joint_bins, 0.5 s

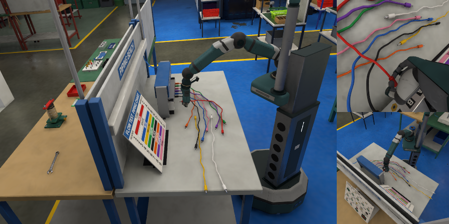R joints -63 55 71 42 -99, 386 558 55, 64 -5 -76, -70 36 -62, 2, tips 18 34 106, 19 57 108, 7 45 61. Torso joints 680. Base. Camera -871 1322 964, 74 -38 -55, -50 -86 -9

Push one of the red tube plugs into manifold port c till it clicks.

139 148 89 156 117 1 128 128 128 128 128 128 128 128 129 128 128 128 128
